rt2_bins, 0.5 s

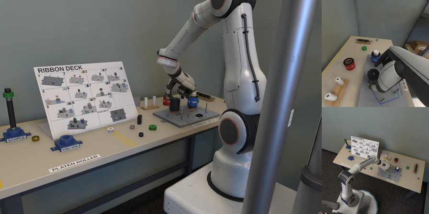R 602 -323 101, 45 -15 -88, -33 -94 -1, 39, tips 20 25 176, 21 109 179, 9 62 97, -14 58 84, -31 58 76. Base. Camera -204 604 450, 67 -68 -32, -70 -71 5

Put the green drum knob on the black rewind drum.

0 143 62 161 135 153 156 180 129 129 128 128 128 128 128 128 132 128 128 132 128 128 132 128 128 128
